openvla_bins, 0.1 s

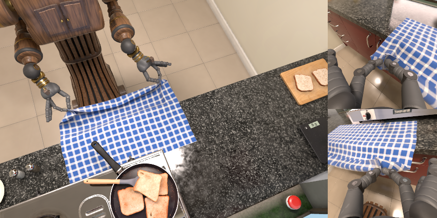R -493 -4 1264, 58 76 31, -75 64 -18, 1, tips 0 -13 145, 23 100 131, 0 6 147, -23 96 135. L -31 -165 1364, 65 67 36, -58 74 -34, 2, tips 0 14 145, 23 -101 130, 0 -6 147, -23 -101 131. Camera 1257, 7 -37 -93

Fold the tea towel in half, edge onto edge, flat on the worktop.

128 127 128 128 128 128 0 128 128 128 128 128 128 128 128 128 128 128 128 128 127 128 128 128 128 0 128 128 128 128 128 128 128 128 128 128 128 128
